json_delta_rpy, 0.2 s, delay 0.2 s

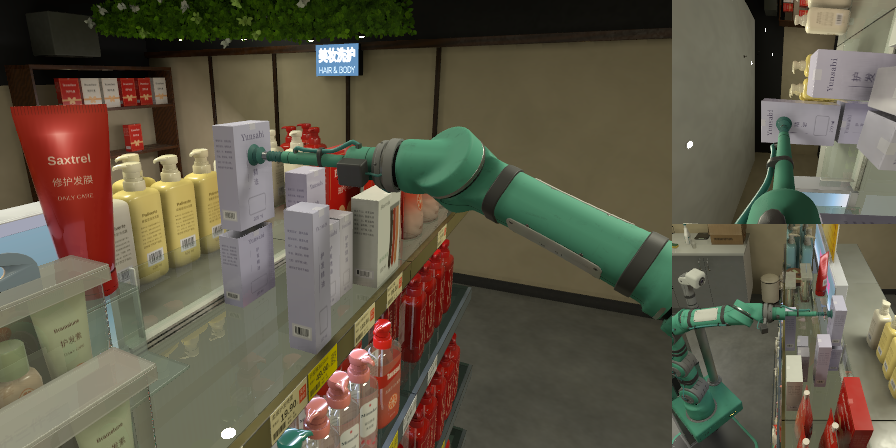R 572 379 1541, 71 71 0, 16 -16 -97, 0. Camera -137 479 1652, 91 -29 -30, -31 -95 -1

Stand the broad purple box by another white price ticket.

{}
